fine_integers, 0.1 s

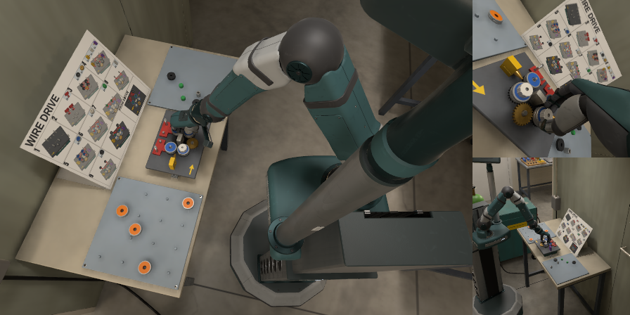R 309 440 956, 20 -10 -97, 21 98 -6, 24, tips 15 27 125, 24 67 126, 7 66 126. Base. Camera -164 330 1827, 39 -5 -92, -2 -100 5
30948,44030,95558,3056,29117,-1200,2446,1530,2701,12473,2418,6678,12597,677,6615,12567,0,0,0

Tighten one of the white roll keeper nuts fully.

30967,44014,95577,3055,29119,-1209,643,1531,2928,12425,2419,5984,12590,677,6026,12568,-3,0,0
